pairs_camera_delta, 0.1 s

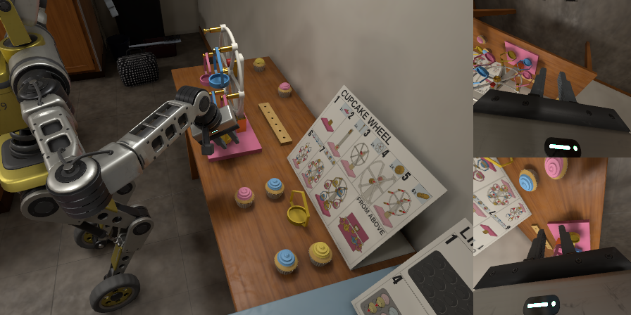R -20 -43 877, 36 39 85, -90 38 21, 27. L -410 -486 1069, 31 79 54, -32 -45 84, 24. Base. Camera 768, 0 -72 -70

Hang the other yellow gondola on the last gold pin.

R: position x=+20 y=+12 z=-6 rotation rx=+4.5 ry=+5.0 rz=+6.2 | L: position x=+0 y=+0 z=+0 | base forward=+0 left=+0 turn_left=+0.0
